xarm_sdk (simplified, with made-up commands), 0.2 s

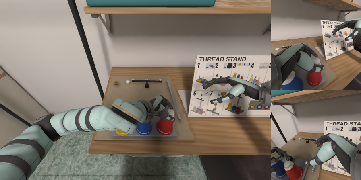R 460 -258 1005, 8 76 -64, 99 -11 0, 60, tips 13 3 105, 18 75 105, 3 76 105. L 422 -131 943, -11 -76 -64, -99 14 1, 21, tips 13 -16 105, 13 -63 105, 5 -36 57. Base. Head 0 31. Camera 208 -2 1272, 70 0 -71, 0 -100 0
right.set_servo_cartesian([459.6, -258.5, 1004.7, 180.0, -50.0, 83.9])
right.set_gripper_position(628)
right.move_thumb(12.7, 3.2, 104.5)
right.move_index(17.8, 75.1, 105.0)
right.move_middle(3.4, 75.6, 105.1)
left.set_servo_cartesian([421.7, -130.8, 943.0, 179.2, -50.2, -97.4])
left.set_gripper_position(220)
left.move_thumb(13.2, -16.4, 104.7)
left.move_index(12.7, -63.2, 105.5)
left.move_middle(5.4, -36.5, 57.2)
base.move(0.0, 0.0, 0.0)
head.move(-0.1, 31.3)

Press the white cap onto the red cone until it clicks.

right.set_gripper_position(636)
right.move_thumb(13.0, 3.3, 103.8)
right.move_index(17.7, 75.7, 105.9)
right.move_middle(3.5, 75.8, 105.1)
left.set_servo_cartesian([411.7, -129.2, 938.4, 179.2, -50.2, -97.2])
left.set_gripper_position(246)
left.move_thumb(13.3, -14.3, 104.7)
left.move_index(12.8, -64.4, 105.5)
left.move_middle(5.4, -36.6, 60.9)
base.move(0.1, -0.1, 0.0)
